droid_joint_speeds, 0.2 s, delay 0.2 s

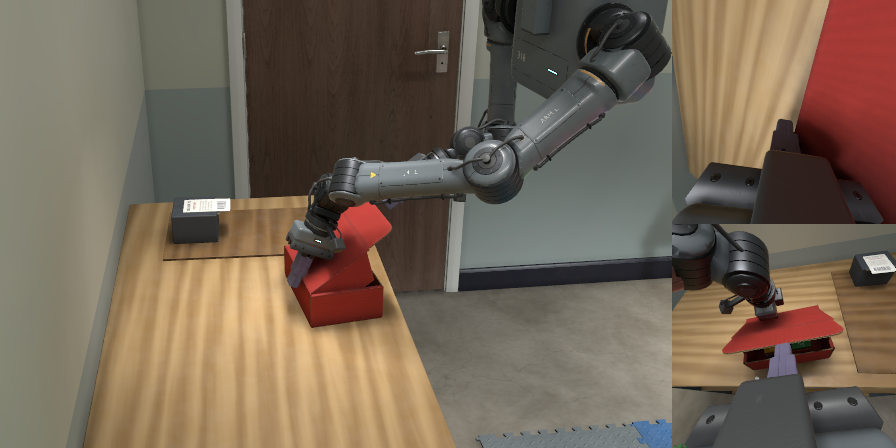R joints -2 1 -65 115 83 -39 -29, 409 -8 209, 83 -1 -56, -2 -100 0, 0. L joints 49 6 -62 55 -43 -53 6, 630 26 70, 42 0 -91, -91 1 -42, 0. Torso joints 554. Base. Camera 1010 1579 948, -26 -87 -42, -96 29 1

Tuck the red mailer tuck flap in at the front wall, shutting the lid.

[0.01, -0.01, 0.00, -0.02, 0.00, 0.00, 0.00, 1.00, 0.00, 0.01, 0.00, 0.00, 0.00, 0.00, 0.00, 1.00, 0.000, 0.000, 0.000, 0.00]
